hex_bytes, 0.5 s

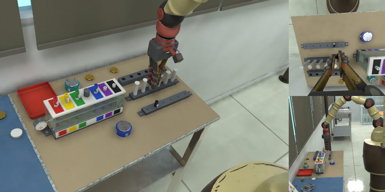R 147 653 762, 1 100 0, -82 1 -57, 10. Camera 782, 11 69 71, 99 -16 0

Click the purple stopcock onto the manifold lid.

6A6D585B18008007FFF3E
